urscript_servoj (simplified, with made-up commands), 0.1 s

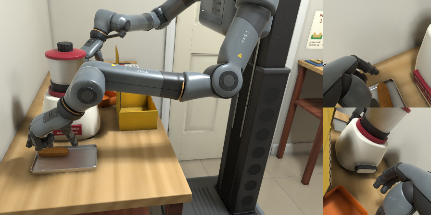R joints 29 44 -46 111 44 -59 14, 551 -77 110, -1 0 -100, 72 69 0, 60, tips 17 9 124, 27 85 125, 6 85 125, -16 85 121. L joints 19 20 -1 80 31 -60 10, 652 305 45, 1 -28 -96, -100 -6 1, 68, tips 17 11 122, 29 -103 124, 6 -44 74, -13 -40 67. Torso joints 701. Base. Camera 518 987 462, -21 -88 -42, -98 20 5
right: servoj([0.5069, 0.7748, -0.8053, 1.9358, 0.7633, -1.0246, 0.2407])
right: rq_move(97)
right: set_thumb([0.017, 0.009, 0.124])
right: set_index([0.027, 0.085, 0.125])
right: set_middle([0.006, 0.085, 0.125])
right: set_ring([-0.016, 0.085, 0.121])
left: servoj([0.3331, 0.3535, -0.0182, 1.3900, 0.5336, -1.0475, 0.1763])
left: rq_move(75)
left: set_thumb([0.017, 0.011, 0.122])
left: set_index([0.029, -0.103, 0.124])
left: set_middle([0.006, -0.044, 0.074])
left: set_ring([-0.013, -0.040, 0.067])
set_torso([0.701])
set_base([0.000, 0.000, 0.0000])

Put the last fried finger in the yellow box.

right: rq_move(96)
right: set_middle([0.006, 0.084, 0.125])
left: servoj([0.3343, 0.3568, -0.0197, 1.3909, 0.5478, -1.0514, 0.1609])
left: set_thumb([0.017, 0.011, 0.123])
left: set_index([0.029, -0.103, 0.125])
left: set_ring([-0.013, -0.041, 0.066])
set_base([0.000, 0.000, -0.0002])
